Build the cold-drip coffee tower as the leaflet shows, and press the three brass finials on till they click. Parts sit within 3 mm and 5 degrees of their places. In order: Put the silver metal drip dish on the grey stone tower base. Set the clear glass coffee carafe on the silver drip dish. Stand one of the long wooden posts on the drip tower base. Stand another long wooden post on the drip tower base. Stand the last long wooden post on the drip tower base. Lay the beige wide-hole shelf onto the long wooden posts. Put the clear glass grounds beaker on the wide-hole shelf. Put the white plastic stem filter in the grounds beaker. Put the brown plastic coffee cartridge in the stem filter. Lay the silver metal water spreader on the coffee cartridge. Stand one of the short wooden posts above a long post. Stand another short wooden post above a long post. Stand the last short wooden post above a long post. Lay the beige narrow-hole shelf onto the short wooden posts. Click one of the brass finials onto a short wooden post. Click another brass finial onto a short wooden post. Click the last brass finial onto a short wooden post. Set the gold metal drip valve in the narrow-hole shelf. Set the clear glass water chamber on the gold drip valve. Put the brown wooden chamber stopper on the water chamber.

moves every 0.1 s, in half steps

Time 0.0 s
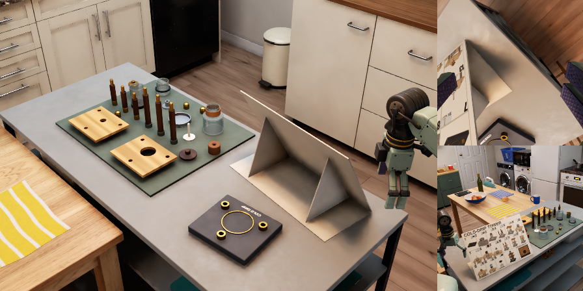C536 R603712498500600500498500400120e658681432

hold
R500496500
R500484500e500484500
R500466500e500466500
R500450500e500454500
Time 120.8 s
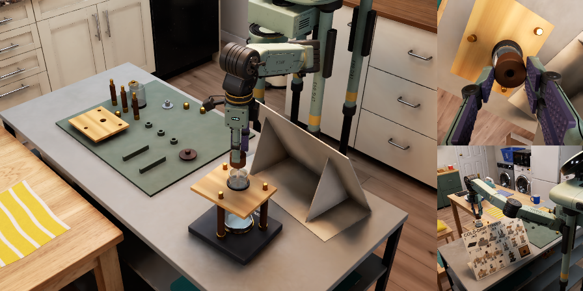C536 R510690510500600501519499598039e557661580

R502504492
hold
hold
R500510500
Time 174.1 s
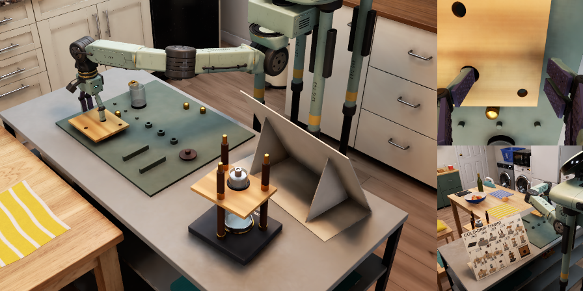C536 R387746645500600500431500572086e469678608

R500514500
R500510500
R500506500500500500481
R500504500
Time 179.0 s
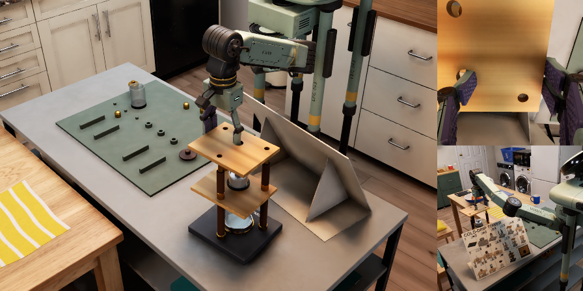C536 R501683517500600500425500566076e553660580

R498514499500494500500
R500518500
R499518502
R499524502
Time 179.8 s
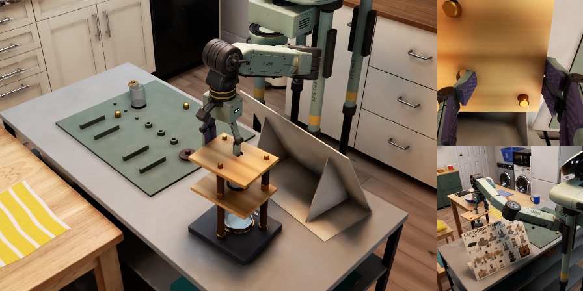C536 R501691517500600500423500564076e557665579

hold
R500500500
hold
R500500500500500500511
hold
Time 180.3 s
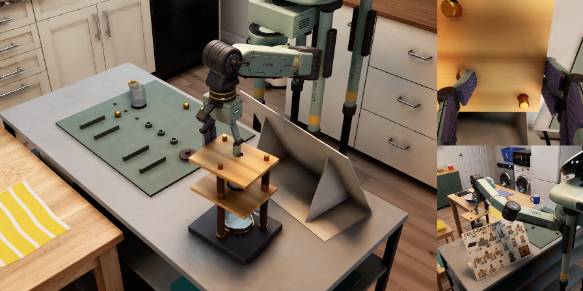C536 R501692517500600500423500563076e557665579

hold
hold
hold
hold
R499484502
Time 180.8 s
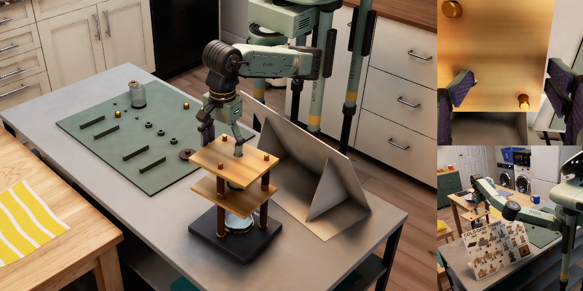C536 R501692517500600500423500563087e557665579

R500464504500502500460
R496446518500508500460
R492442534498514499460
R485454562498524499460
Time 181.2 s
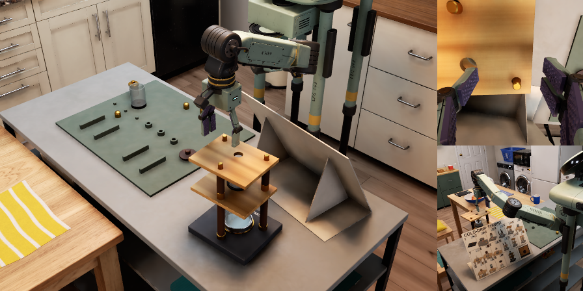C536 R500683521500600500426500567074e556660580

R478474585496532498464
R473492596496538498500
R468504598498540499500
R466512597498540499500
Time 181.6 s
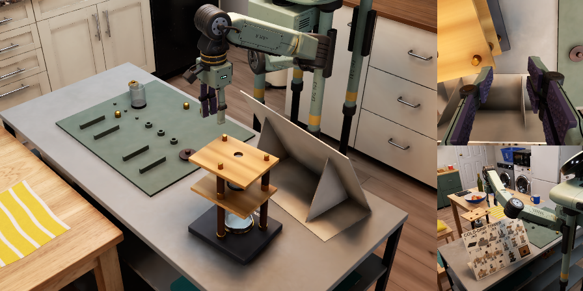C536 R495679539501600496445504584038e564658583

R462516600499540497500
R463516598499540497500
R460516596499540497500
R459518598499540497500
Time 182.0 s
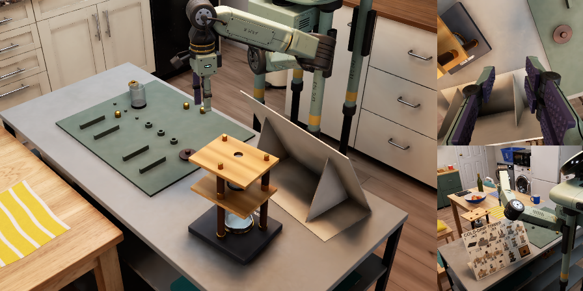C536 R488683559501600493471507595038e566659584

R457516597499540497500
R458516595500540496500
R459516598500540496500
R460516596500540496500
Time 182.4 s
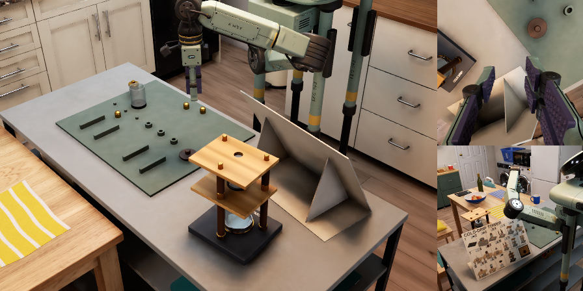C536 R479686579502600491499509600038e562659583

R459516598499542497500
R461516599499540497500
R462516600500540496500
R466516601498540495500
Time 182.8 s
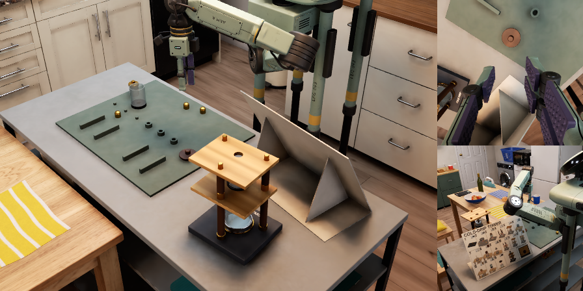C536 R472689599502599489528510596038e552657581

R470516599498540495500
R472516602498540495500
R476514600501538494500
R480516599501538494500
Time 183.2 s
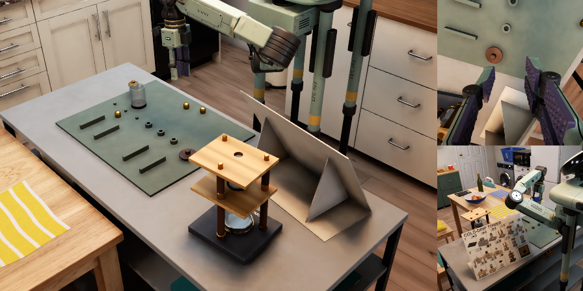C536 R466692620503599486554510584038e539654582

R484518601499538493500
R490518602498538495500
R496520605499540493500e405510512
R501520603501540494500e402516514
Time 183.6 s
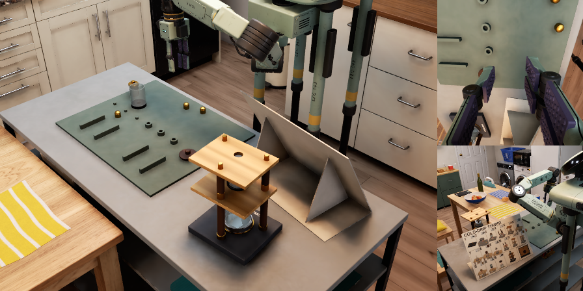C536 R464696641504599483575508566038e522652586

R505522605501540494500e406504528
R512520604499538493500e405504536
R519520603499538493500e396516540
R522520596500538491500e409508545
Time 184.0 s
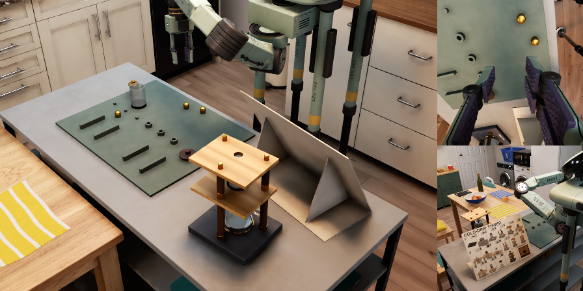C536 R466700662504598481590505542038e501654593

R528520589500536491500e425494553
R525514568501526494500e448494543
R516510545502518496500e456508530
R507506521e472514515
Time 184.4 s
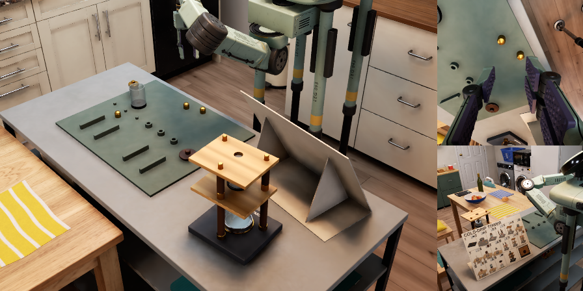C536 R471703677504598479597501523038e489653602

R504502506e489510504
R502500501500500500500
hold
R498500499 B500501501
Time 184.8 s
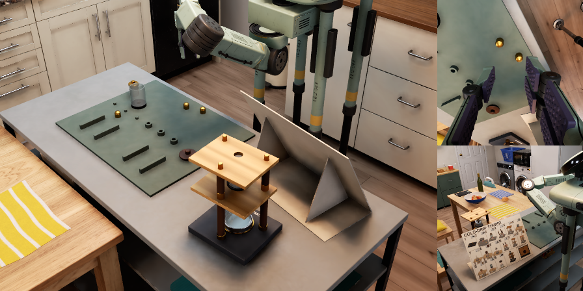C536 R472704678504598479598500522038e487654602

B500506508
B500515520
B500524531
B500527534
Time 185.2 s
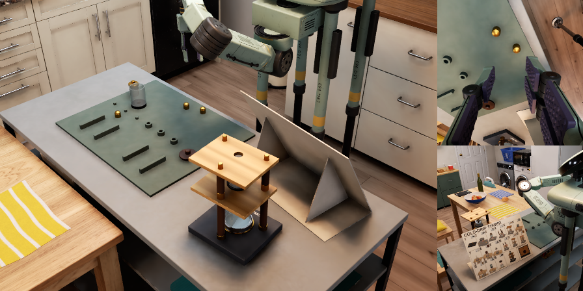C536 R476704669506598480596500526038e495654594

B500524530
R499500502 B500514519
hold
hold
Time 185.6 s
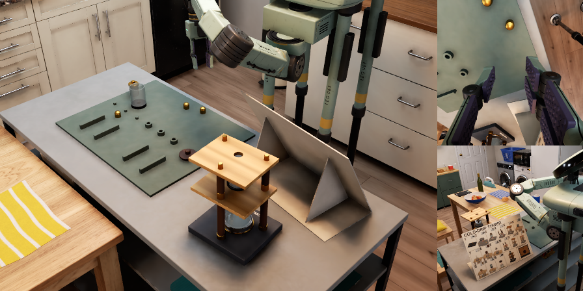C536 R483704657506598480595500532038e507654584

hold
hold
hold
hold
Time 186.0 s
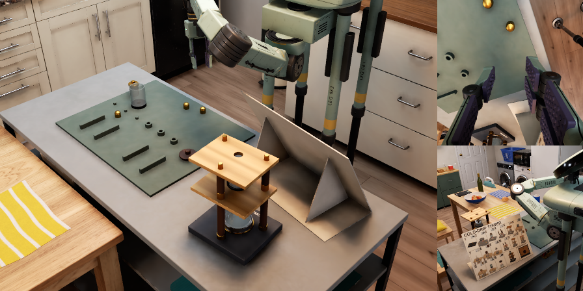C536 R483704658507598480595500532038e506654585

R500512500
R500526500
R500544500
R501552498
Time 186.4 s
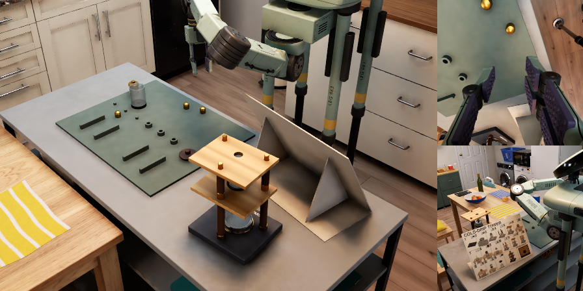C536 R483710658507598480595500532038e506656584

R501550498
R501534498
R500516500
R500506500
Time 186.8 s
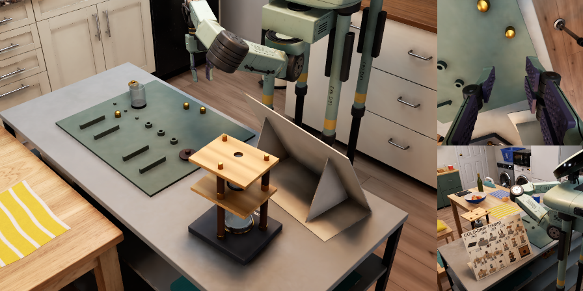C536 R483716658507598480595500532038e505658583

hold
hold
R500518500
R499538502
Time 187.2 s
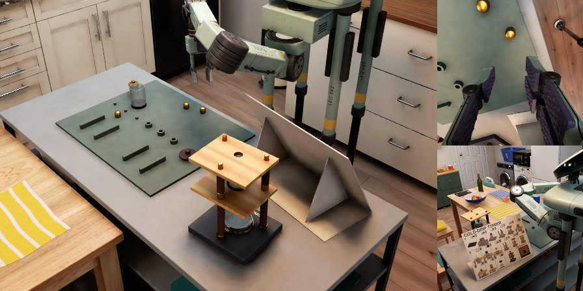C536 R483719658507598480595500532038e504659583

R499558502
R500570500
R500578500
R500578500
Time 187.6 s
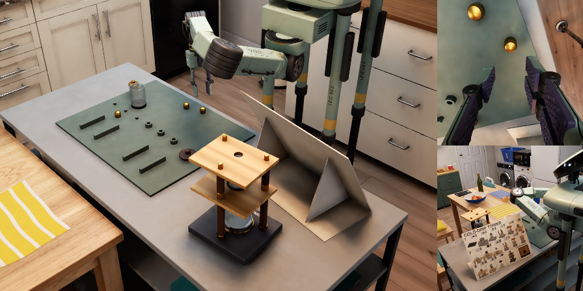C536 R483733658507598480595500532038e501663583

R500578500502500501500
R500572500
R502556501
R502536501500500500494
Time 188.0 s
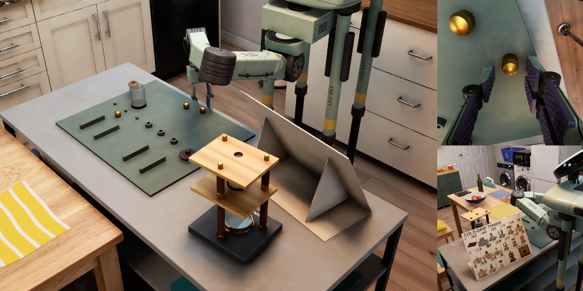C536 R483747658507598480595500532038e497669583

R500518500
R498508499500500500476
R497504501
hold
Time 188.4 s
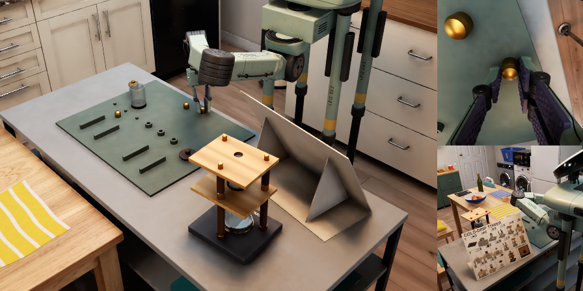C536 R483749658507598480595500532021e496670583

R500502500
hold
hold
R498486495502500501490
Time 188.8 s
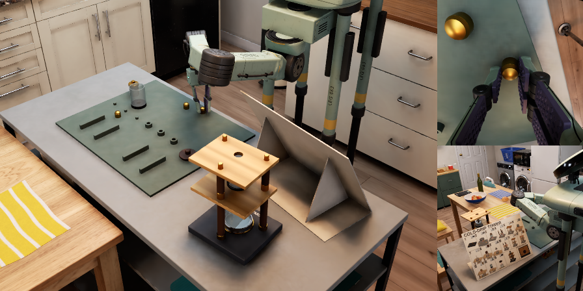C536 R483749658507598480595500532021e496670583

R497464488
R493436472500500500500
R490416457e554478471
R486410442
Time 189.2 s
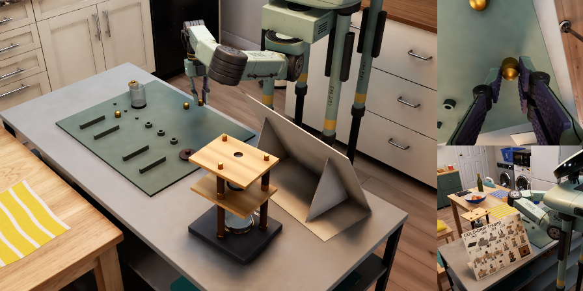C536 R481735651506598481595500532021e504667579

R486410429
R488424414
R492436403
R497448396
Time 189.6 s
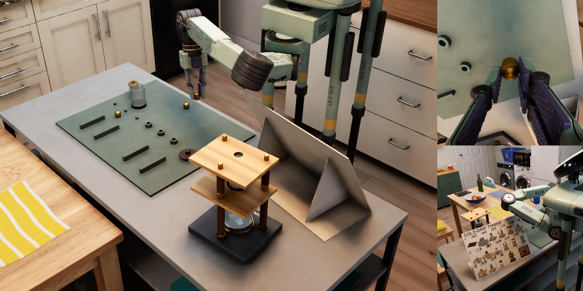C536 R479720634506598481595500532021e521666570

R500450391
R507454390e601490480
R513460391e602486487
R520462390e605482495
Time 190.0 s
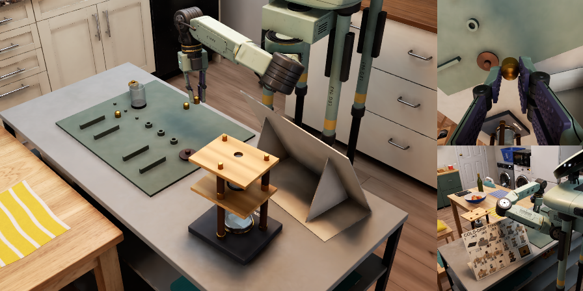C536 R480711611507598481595500532021e541666565

R526464392e600486500
R532464393e594490504
R537462393e593482514
R540462395e586488515
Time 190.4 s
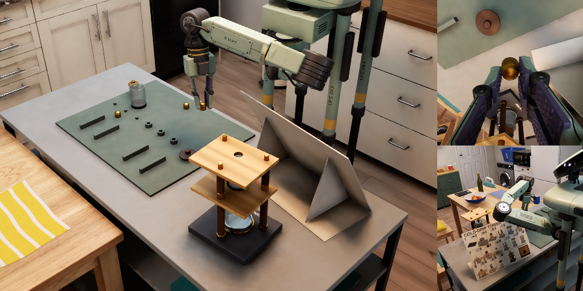C536 R487703589507598481595500532021e562664565

R544462397e581484522
R547462398e574484525
R549462399e565492523
R551462400
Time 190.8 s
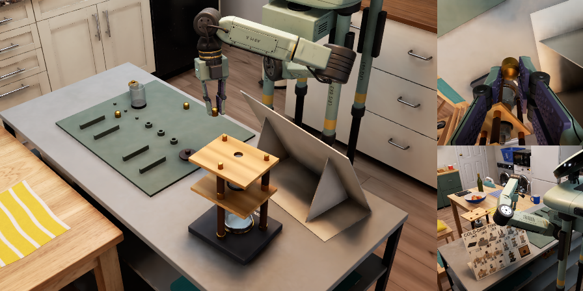C536 R496695568506598481595500532021e577661570

R552464403e548494521
R555462402e544478528
R554462404e533484523
R553462401
